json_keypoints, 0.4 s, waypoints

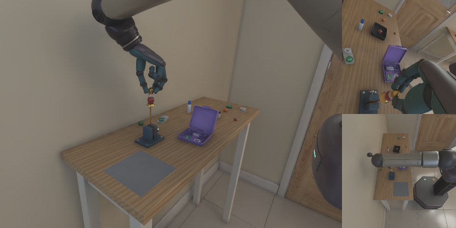R 592 69 183, 0 0 -100, -49 -87 0, 11, tips 11 33 124, 24 58 126, 7 61 126, -10 43 56, -22 42 51. Base. Camera 189 494 322, 56 -75 -35, -79 -61 5
{"arm": {"points": [592.4, 69.4, 302.6, 599.8, 82.6, 182.6, 584.4, 55.4, 182.7], "thumb": [11.0, 33.2, 124.2], "index": [24.1, 58.2, 125.6], "middle": [6.6, 60.8, 125.6], "ring": [-10.4, 43.1, 55.7], "little": [-22.1, 41.8, 50.7]}, "base": [0.0, 0.0, 0.000]}

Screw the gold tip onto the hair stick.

{"arm": {"points": [591.6, 70.6, 324.9, 606.3, 97.6, 204.8, 577.6, 42.8, 204.9], "thumb": [14.7, 18.6, 124.2], "index": [24.0, 76.7, 124.5], "middle": [6.6, 73.8, 125.6], "ring": [-10.4, 40.6, 63.3], "little": [-21.1, 39.6, 57.2]}}
